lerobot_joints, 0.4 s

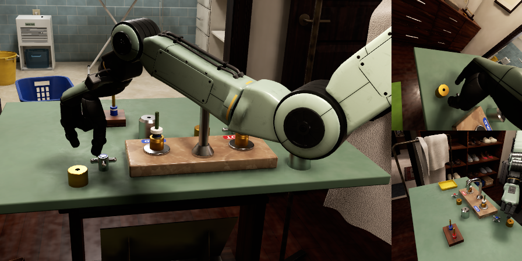R joints -23 34 73 -2 -70 1, 736 264 886, 0 0 -100, 93 37 0, 24, tips 20 26 149, 20 86 150, 8 52 90, -14 49 80. Torso joints 645. Base. Camera -83 557 1278, 76 -53 -39, -55 -83 4
{"j1.pos": -23.1, "j2.pos": 34.0, "j3.pos": 72.5, "j4.pos": -2.1, "j5.pos": -69.9, "j6.pos": 0.6, "grip.pos": 21, "thumb_x.pos": 19.8, "thumb_y.pos": 25.7, "thumb_z.pos": 148.8, "index_x.pos": 20.1, "index_y.pos": 85.7, "index_z.pos": 150.0, "middle_x.pos": 8.2, "middle_y.pos": 52.4, "middle_z.pos": 89.5, "ring_x.pos": -13.5, "ring_y.pos": 48.7, "ring_z.pos": 79.6, "t1.pos": 644.6, "forward.pos": 0.0, "left.pos": 0.0, "turn_left.pos": 0.0}

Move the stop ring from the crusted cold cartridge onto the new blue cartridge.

{"j1.pos": -15.4, "j2.pos": 31.8, "j3.pos": 83.8, "j4.pos": 2.7, "j5.pos": -79.4, "j6.pos": -6.8, "grip.pos": 17, "thumb_x.pos": 19.8, "thumb_y.pos": 27.9, "thumb_z.pos": 148.3, "index_x.pos": 20.1, "index_y.pos": 84.7, "index_z.pos": 149.6, "middle_x.pos": 7.2, "middle_y.pos": 52.4, "middle_z.pos": 89.5, "ring_x.pos": -13.5, "ring_y.pos": 48.5, "ring_z.pos": 80.1, "t1.pos": 644.6, "forward.pos": 0.0, "left.pos": 0.0, "turn_left.pos": 0.0}
